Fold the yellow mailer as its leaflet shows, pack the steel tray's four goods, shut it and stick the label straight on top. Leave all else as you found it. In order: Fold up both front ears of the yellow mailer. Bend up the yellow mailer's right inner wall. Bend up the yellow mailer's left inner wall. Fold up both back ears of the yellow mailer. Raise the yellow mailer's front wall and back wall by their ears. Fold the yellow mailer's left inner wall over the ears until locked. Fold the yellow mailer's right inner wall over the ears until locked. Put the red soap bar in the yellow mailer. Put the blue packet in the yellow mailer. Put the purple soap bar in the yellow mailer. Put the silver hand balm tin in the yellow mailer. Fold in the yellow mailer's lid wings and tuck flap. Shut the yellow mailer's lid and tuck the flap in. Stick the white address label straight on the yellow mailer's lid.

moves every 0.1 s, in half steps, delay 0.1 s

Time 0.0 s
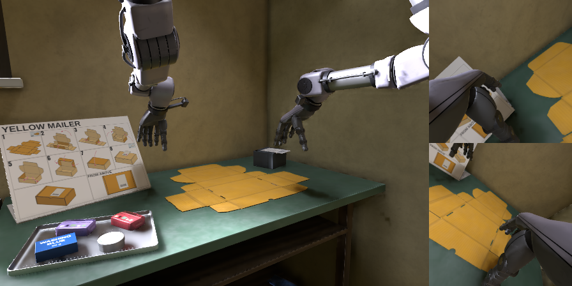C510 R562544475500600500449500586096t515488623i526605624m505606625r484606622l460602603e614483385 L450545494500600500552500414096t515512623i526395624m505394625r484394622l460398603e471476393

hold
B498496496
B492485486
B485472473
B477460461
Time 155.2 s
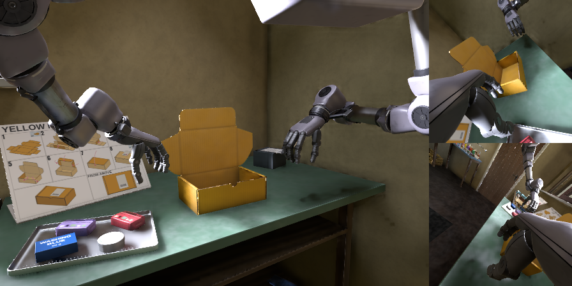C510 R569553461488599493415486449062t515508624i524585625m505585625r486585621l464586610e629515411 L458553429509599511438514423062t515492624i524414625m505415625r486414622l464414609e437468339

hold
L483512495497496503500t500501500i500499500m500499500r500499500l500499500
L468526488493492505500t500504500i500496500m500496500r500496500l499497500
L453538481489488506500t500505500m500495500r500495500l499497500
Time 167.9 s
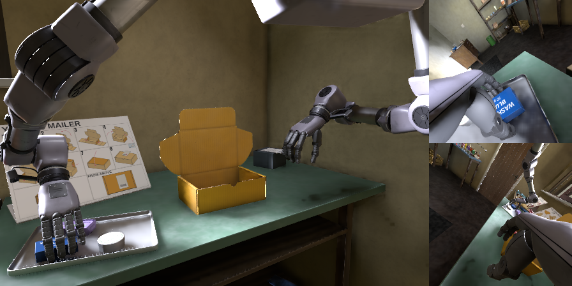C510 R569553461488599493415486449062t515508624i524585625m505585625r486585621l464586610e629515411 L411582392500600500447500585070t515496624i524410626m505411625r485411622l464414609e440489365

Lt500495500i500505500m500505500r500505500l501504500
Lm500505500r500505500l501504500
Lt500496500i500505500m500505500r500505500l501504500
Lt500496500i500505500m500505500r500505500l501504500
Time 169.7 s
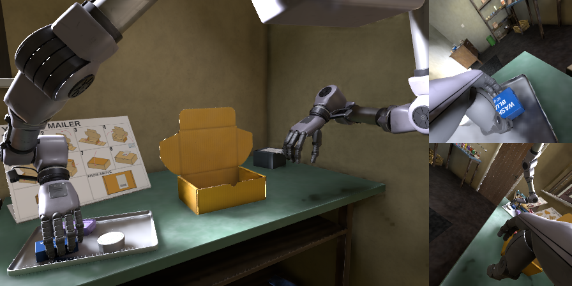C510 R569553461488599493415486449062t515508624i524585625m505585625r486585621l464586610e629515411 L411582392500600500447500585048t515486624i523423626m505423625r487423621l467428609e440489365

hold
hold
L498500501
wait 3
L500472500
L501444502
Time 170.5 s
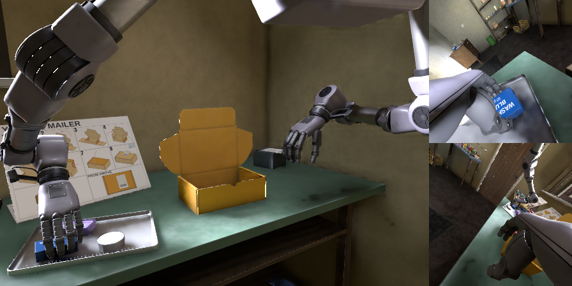C510 R569553461488599493415486449062t515508624i524585625m505585625r486585621l464586610e629515411 L411581392500600500447500585048t515486624i523423626m505423625r487423621l467428609e440489365

L510428509500494500500
L527430522500486500500
L553444541500474500500
L570460554499466498500
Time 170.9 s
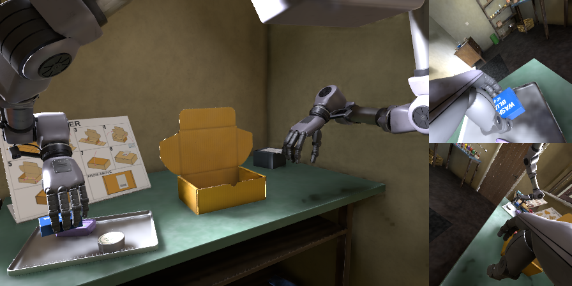C510 R569553461488599493415486449062t515508624i524585625m505585625r486585621l464586610e629515411 L415567395499600500441500581048t515486624i523423626m505423625r487423621l467428609e435481359

L576468558501462497500
L576470560502462499500
L576472560500462500500
L577472562499460498500
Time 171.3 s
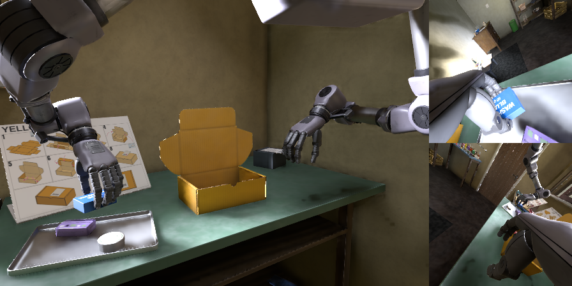C510 R569553461488599493415486449062t515508624i524585625m505585625r486585621l464586610e629515411 L431560407499600500421499562048t515486624i523423626m505423625r487423621l467428609e436481358

L575478561501462497500
L573484557502462499500
L573492557500462500500
L570496554499462498500
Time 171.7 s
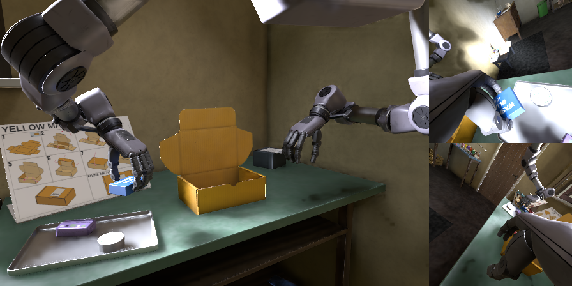C510 R569553461488599493415486449062t515508624i524585625m505585625r486585621l464586610e629515411 L447556420499600500407499537048t515486624i523423626m505423625r487423621l467428609e439486359

L568498554501462497500t502487498i500506499r500501500
L568498554502462499500
L567498552502462499500
L567498552500462500500
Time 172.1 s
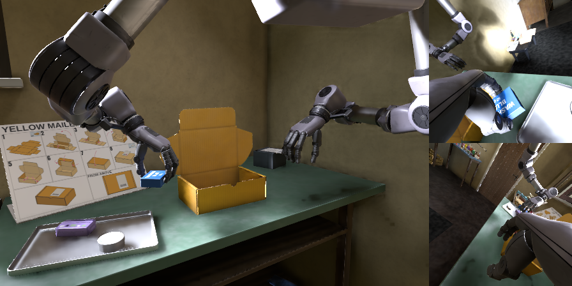C510 R569553461488599493415486449062t515508624i524585625m505585625r486585621l464586610e629515411 L462555431500600500400500510048t515486624i523423625m505423625r487423621l467428609e447494361

L567498552500462500500
L571498557502462499500
L580500563502466499500
L587502567500472500500
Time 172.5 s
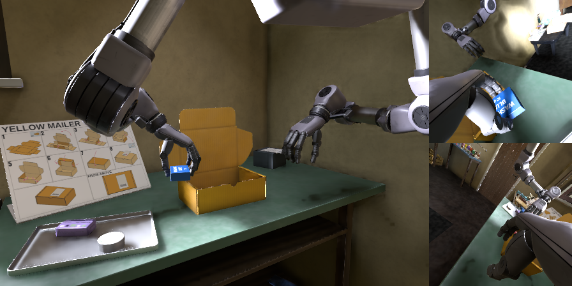C510 R569553461488599493415486449062t515508624i524585625m505585625r486585621l464586610e629515411 L477555443500600500402500482048t516486624i523423625m505423625r487423621l467428609e456502364

L591502572500476500500
L591502570502482499500
L590504568502482499500t500487499
L588506569502482499500
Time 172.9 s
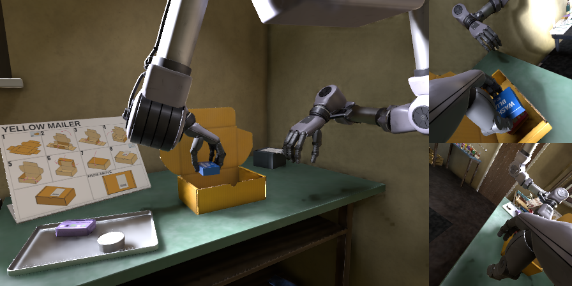C510 R569553461488599493415486449062t515508624i524585625m505585625r486585621l464586610e629515411 L497556458500600500406500466048t516486624i523423625m505423625r487423621l467428609e475513374

L583516566500484500500
L571532557500486500500
L547556536
L519576512
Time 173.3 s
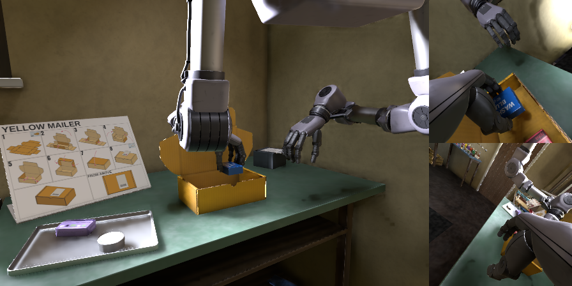C510 R569553461488599493415486449062t515508624i524585625m505585625r486585621l464586610e629515411 L514561471500600499411499455048t515486624i523423625m505423625r487423621l467428609e496518385

L502576499502500499500
L497564499
L498544501
L499532498
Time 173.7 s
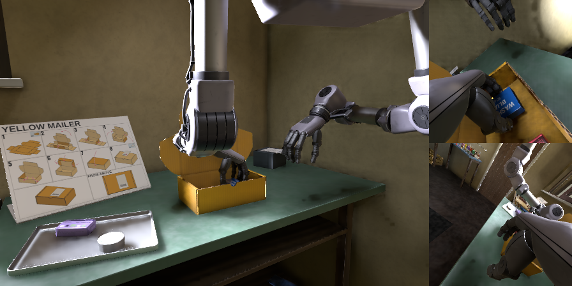C510 R569553461488599493415486449062t515508624i524585625m505585625r486585621l464586610e629515411 L515576472500600500411500455048t515486624i523423625m505423625r487423621l467428609e499518386

L499526498
L499524498
L501514502
hold
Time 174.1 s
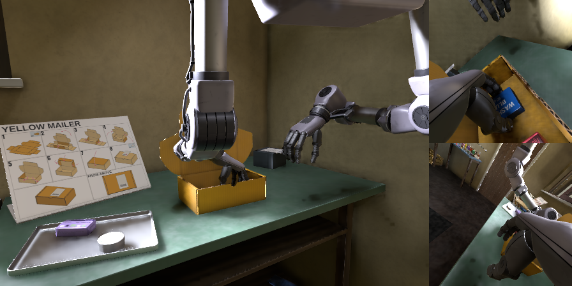C510 R569553461488599493415486449062t515508624i524585625m505585625r486585621l464586610e629515411 L515582472500600500411500455048t515486624i523423625m505423625r487423621l467428609e499518387

hold
Lt500490499i500505499m500503499r500501500
Lt500497500i500502500m500501500
Lt500501500i500499500m500499500r500499500
Ll500499500
Li500499500m500499500r500498500l500498500
Lt500501500i500499500m500499500
Lt500503500i500497500m500497500r500497500l499496500
Lt500504500i500495500m500495500r500495500l499493500
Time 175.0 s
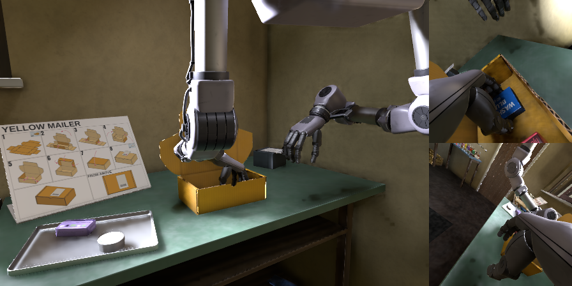C510 R569553461488599493415486449062t515508624i524585625m505585625r486585621l464586610e629515411 L515582472500600500411500455053t515489625i523421625m505421625r486421621l466427609e499518387

Lt500502500l498491500
Ll498492500
Lt500499500l499496500
hold
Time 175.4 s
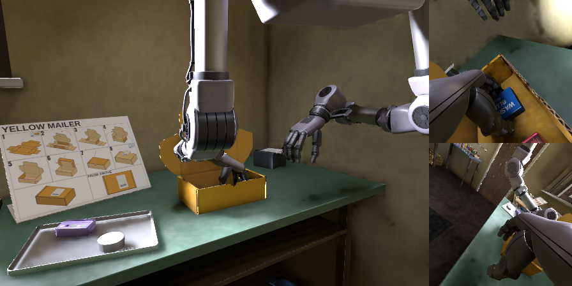C510 R569553461488599493415486449062t515508624i524585625m505585625r486585621l464586610e629515411 L515582472500600500411500455059t515491625i524416625m505417625r486416621l464416610e499518387

hold
L500500500500498500500
L500496500
L500480500
L500460500
L500440500
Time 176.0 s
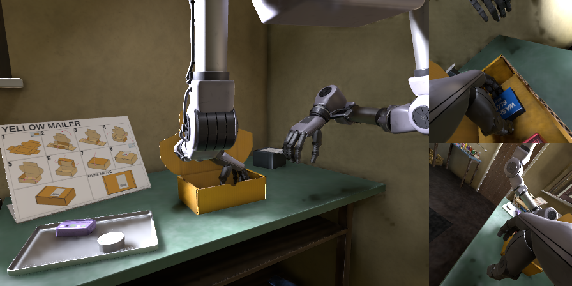C510 R569553461488599493415486449062t515508624i524585625m505585625r486585621l464586610e629515411 L515580472500600500411500454059t515490625i524416625m505417625r486416621l464416610e499518387

L497424499
L485412493500502500500
L468412482t500501500i500498500m500498500r500498500l500498500
L439440464497504499500t500505500i500495500m500495500r500495500l499495500
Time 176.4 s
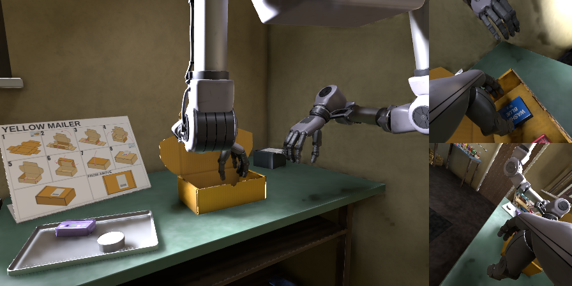C510 R569553461488599493415486449062t515508624i524585625m505585625r486585621l464586610e629515411 L514564471500600501411500455059t515490625i524416625m505416625r486416621l464416610e498518385

L415474452497506499500t500508500i501492500m500491500r499492500l499493499
L401490444500508500500t500511500i501490500m500490500r499490500l498493498
L403494443500508500500t500511500i501489500m500489500r499489500l498492497
L403496443498508501500t500511499i501491500m500489500r499491500l498492496
